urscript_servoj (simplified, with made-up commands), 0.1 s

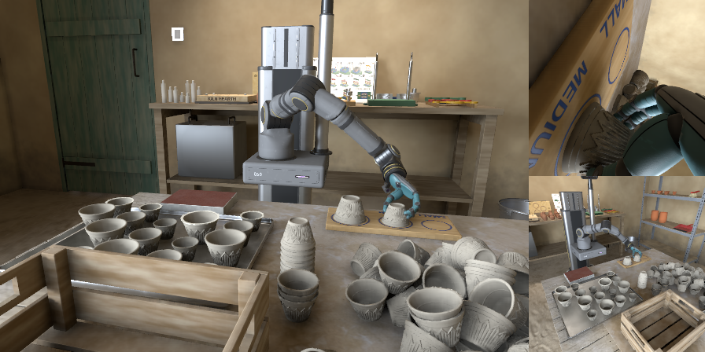R joints -26 67 50 98 46 -77 -118, 414 396 45, 72 -41 -56, 51 86 2, 48, tips 11 8 104, 18 70 105, 3 67 105. Torso joints 242. Base. Camera 1384 247 379, -95 -21 -25, -22 98 0
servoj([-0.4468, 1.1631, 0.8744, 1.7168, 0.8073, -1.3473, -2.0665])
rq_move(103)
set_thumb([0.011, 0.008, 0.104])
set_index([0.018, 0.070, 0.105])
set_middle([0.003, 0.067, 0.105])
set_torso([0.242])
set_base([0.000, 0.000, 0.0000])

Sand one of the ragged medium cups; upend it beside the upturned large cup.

servoj([-0.4469, 1.1639, 0.8727, 1.7194, 0.8058, -1.3471, -2.0625])
rq_move(148)
set_thumb([0.011, 0.012, 0.104])
set_index([0.018, 0.068, 0.105])
set_middle([0.003, 0.066, 0.105])
set_base([0.000, 0.000, 0.0001])
